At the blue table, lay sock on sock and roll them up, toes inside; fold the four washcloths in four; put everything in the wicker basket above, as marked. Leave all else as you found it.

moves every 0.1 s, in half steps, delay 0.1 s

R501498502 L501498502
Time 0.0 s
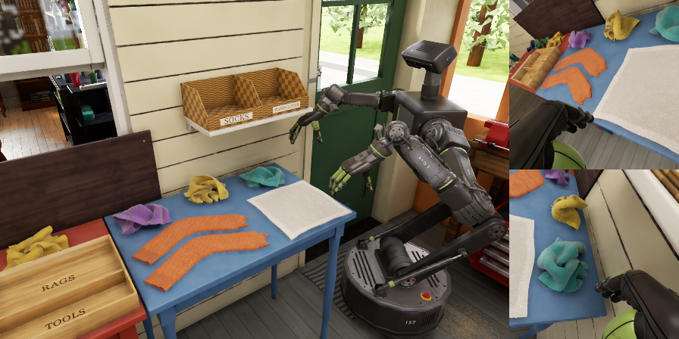C527 R553641594499600500400499503096t515488623i521606624m504606625r487607622l472604602e591616666 L575641493501600500600499497096t515512623i521394624m504394625r487393622l472396602e651637460

B499502498
B497508493
L503496501 B494515487
B491523480
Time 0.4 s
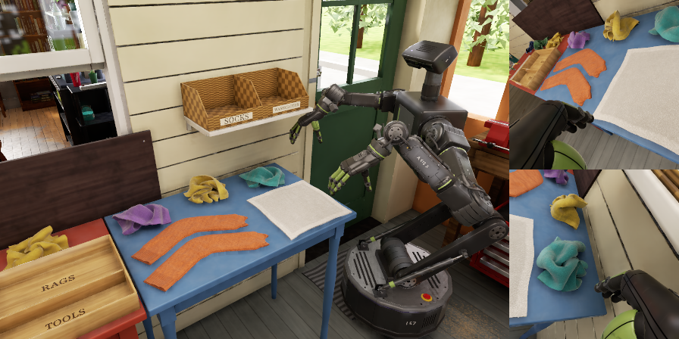C527 R553641594500600499400500504096t515488623i521606624m504606625r487607622l472604602e592616665 L574641493501600500600499496096t515512623i521394624m504394625r487393622l472396602e650637459

R505496497 B488531474
B485538468
L503500498 B483543463
B482549458
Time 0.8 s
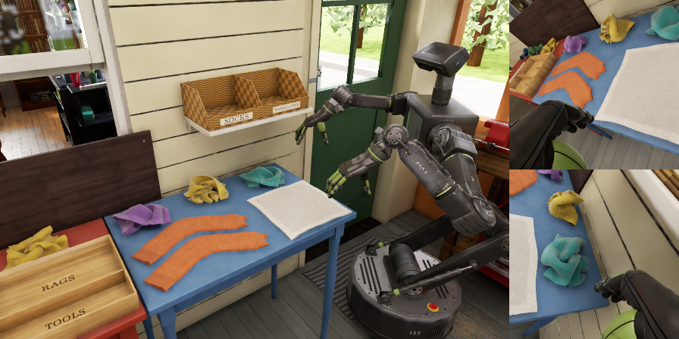C527 R559641590499600500401499512096t515488623i521606624m504606625r487607622l472604602e602616659 L572641487501600500599499487096t515512623i521394624m504394625r487393622l472396602e645637449

B481554454
B479557451
B478560448
B478562447
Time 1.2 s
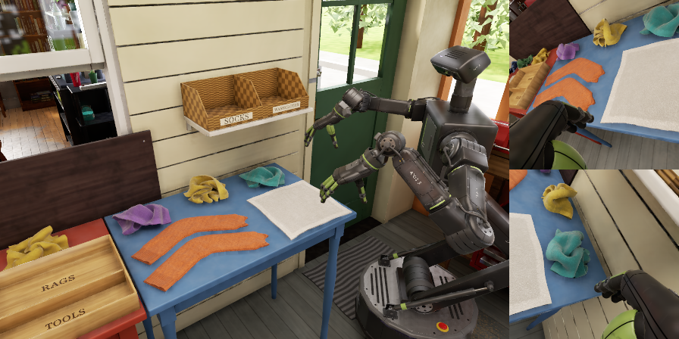C527 R569641581499600500404499529096t515488623i521606624m504606625r487607622l472604602e624616640 L565641478501600500596499471096t515512623i521394624m504394625r487393622l472396602e629637426

B478563446
B478562447
B478561448
B479558450
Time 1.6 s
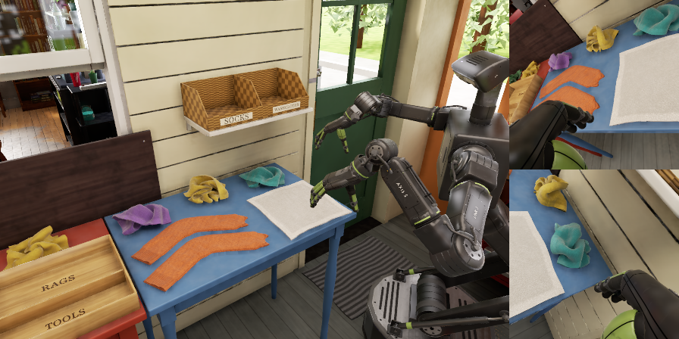C527 R576641572499600500409499542096t515488623i521606624m504606625r487607622l472604602e637616625 L557641470501600500591499458096t515512623i521394624m504394625r487393622l472396602e616637412

B480555452
B481551456
B482547460
B484541465
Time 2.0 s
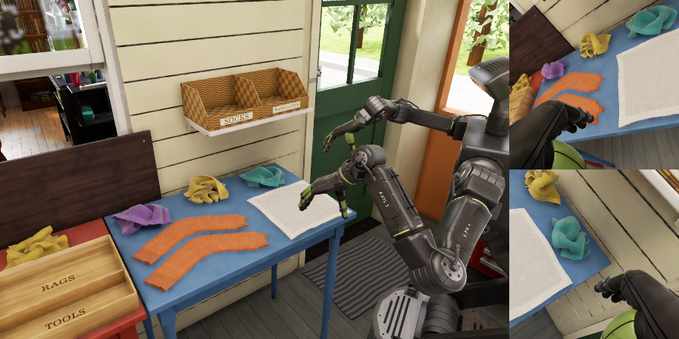C527 R582641562499600500416499554096t515488623i521606624m504606625r487607622l472604602e651616606 L549641464501600500584499445096t515512623i521394624m504394625r487393622l472396602e598637398

B487534471
B490527476
B492520482
B495512489
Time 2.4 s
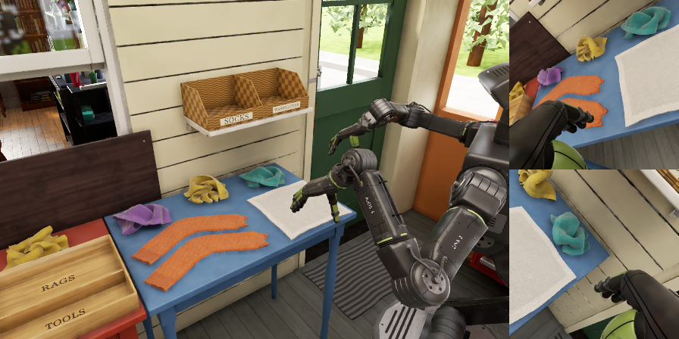C527 R585641556499600500421499561096t515488623i521606624m504606625r487607622l472604602e658616592 L543641461501600500579499438096t515512623i521394624m504394625r487393622l472396602e585637390

hold
B500503499
B501506499
B501512497
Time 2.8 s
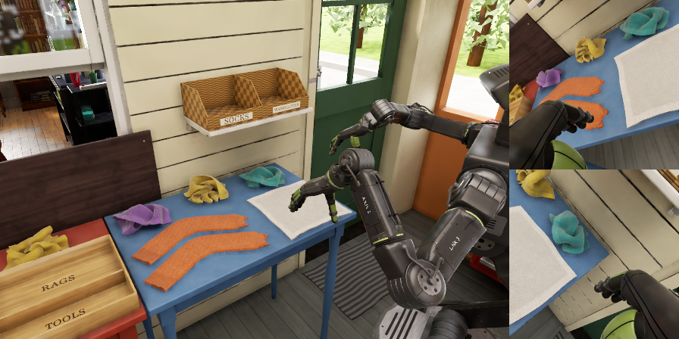C527 R585641555499600500422499563096t515488623i521606624m504606625r487607622l472604602e658616589 L542641461500600499578499437096t515512623i521394624m504394625r487393622l472396602e582637388

B501517496
B502522495
B503526494
B503530493
